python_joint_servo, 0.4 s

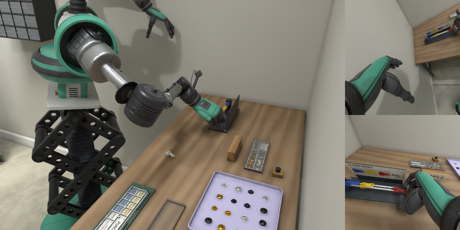R joints 50 62 -70 120 13 -76 134, 513 -242 38, 42 27 -86, 54 -84 0, 12, tips 17 28 106, 17 67 107, 7 44 69, -10 41 60, -21 40 54. L joints 1 117 24 132 101 -52 36, 420 201 306, 0 1 -100, -94 34 0, 96, tips 15 12 123, 21 -106 124, 4 -106 125, -13 -107 122, -28 -104 102. Torso joints 242. Base. Camera -6 -1142 597, 30 83 -46, 94 -35 -1
right.servo_j([0.874, 1.087, -1.228, 2.086, 0.234, -1.323, 2.335])
right.gripper.move(0.012)
right.move_thumb(0.017, 0.028, 0.106)
right.move_index(0.017, 0.067, 0.107)
right.move_middle(0.007, 0.044, 0.069)
right.move_ring(-0.010, 0.041, 0.060)
right.move_little(-0.021, 0.040, 0.054)
left.servo_j([0.024, 2.049, 0.425, 2.305, 1.755, -0.915, 0.625])
left.gripper.move(0.096)
left.move_thumb(0.015, 0.012, 0.123)
left.move_index(0.021, -0.106, 0.124)
left.move_middle(0.004, -0.106, 0.125)
left.move_ring(-0.013, -0.107, 0.122)
left.move_little(-0.028, -0.104, 0.102)
torso.move(0.242)
base.move(0.000, 0.000, 0.000)

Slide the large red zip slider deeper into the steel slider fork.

right.servo_j([0.990, 1.016, -1.253, 2.062, 0.448, -1.583, 2.066])
right.move_middle(0.007, 0.044, 0.074)
right.move_ring(-0.010, 0.041, 0.065)
right.move_little(-0.021, 0.038, 0.058)
left.servo_j([0.028, 2.048, 0.427, 2.304, 1.759, -0.918, 0.623])
torso.move(0.240)
